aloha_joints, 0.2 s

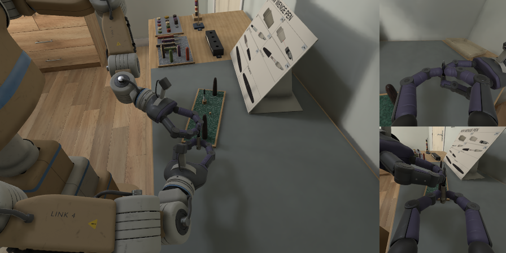R joints 73 7 -72 19 -47 51 116, 583 -31 113, 20 95 -25, 98 -20 4, 7, tips 0 -11 146, 0 13 146. L joints 91 9 -129 89 18 -50 -148, 589 -18 143, 86 -46 -23, -40 -88 27, 2, tips 0 11 130, 0 -8 131. Torso joints 459. Base. Camera 601 -396 560, -7 69 -72, 100 5 -5
[1.584, 0.153, -2.244, 1.546, 0.319, -0.875, -2.587, 0.01, 0.000, 0.011, 0.130, 0.000, -0.008, 0.131, 1.274, 0.127, -1.260, 0.340, -0.816, 0.884, 2.029, 0.05, 0.000, -0.011, 0.146, 0.000, 0.013, 0.146, 0.459, 0.000, 0.000, 0.000]

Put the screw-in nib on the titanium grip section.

[1.572, 0.139, -2.284, 1.534, 0.402, -0.893, -2.615, 0.00, 0.000, 0.008, 0.129, 0.000, -0.005, 0.129, 1.274, 0.127, -1.260, 0.340, -0.817, 0.883, 2.028, 0.00, 0.000, 0.010, 0.134, 0.000, -0.016, 0.130, 0.459, 0.000, 0.000, 0.000]
